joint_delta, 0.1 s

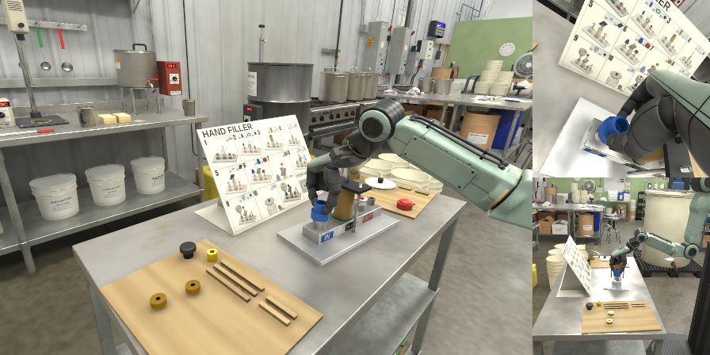R joints -12 -2 115 -14 -77 20, 551 67 111, 1 -1 -100, 99 -17 2, 15, tips 21 32 149, 21 79 150, 8 54 76, -14 52 68. Torso joints 789. Base. Camera 121 613 437, 71 -60 -36, -64 -77 3

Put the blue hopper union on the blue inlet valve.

R500499499500502501486t500500501i500500501m500500500r500500500 B500500500
